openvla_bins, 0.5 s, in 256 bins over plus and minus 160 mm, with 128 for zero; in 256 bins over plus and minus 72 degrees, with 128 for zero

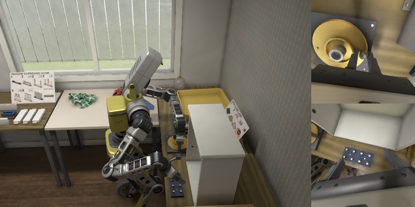R 115 383 1360, 51 53 68, 48 48 -73, 110. L 162 292 1714, 1 84 55, -7 55 -83, 26. Base. Camera 1231, -1 -84 -55

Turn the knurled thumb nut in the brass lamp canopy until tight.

128 128 128 128 128 128 255 128 128 128 127 40 70 60 128 128 128
